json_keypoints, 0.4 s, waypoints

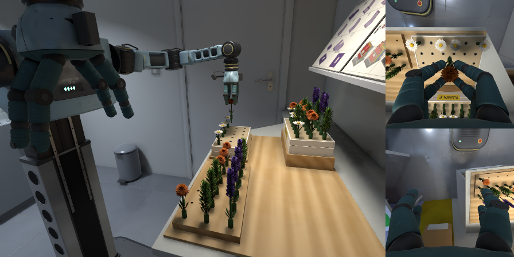R 438 -250 347, 0 0 -100, 0 100 0, 112, tips 19 -66 131, 19 66 131, -19 66 131, -19 -66 131. L 458 472 231, 0 -1 -100, -9 100 -1, 13, tips 19 15 130, 19 -15 131, -19 -15 130, -19 15 131. Base. Camera 685 -422 413, -41 85 -32, 91 42 -6
{"right": {"points": [438.5, -250.3, 466.5, 438.4, -316.2, 346.6, 438.4, -184.5, 346.5], "thumb": [18.6, -65.9, 131.1], "index": [18.6, 65.7, 131.2], "middle": [-18.6, 65.7, 131.2], "ring": [-18.6, -65.7, 131.2]}, "left": {"points": [457.5, 473.6, 351.3, 456.1, 488.9, 231.1, 459.1, 455.7, 231.4], "thumb": [18.6, 14.9, 130.3], "index": [18.6, -14.7, 130.6], "middle": [-18.6, -14.8, 130.2], "ring": [-18.6, 14.5, 130.6]}, "base": [0.0, 0.0, 0.000]}

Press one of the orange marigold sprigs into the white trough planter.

{"right": {"points": [438.7, -250.1, 466.5, 438.5, -316.0, 346.5, 438.6, -184.3, 346.5], "thumb": [18.6, -65.8, 131.2]}, "left": {"points": [456.1, 573.2, 318.4, 455.5, 583.6, 198.4, 457.4, 563.2, 198.4], "thumb": [18.6, 11.7, 129.3], "index": [18.6, -9.2, 128.7], "middle": [-18.6, -9.4, 128.3], "ring": [-18.6, 9.1, 128.7]}, "base": [0.0, -0.1, 0.000]}
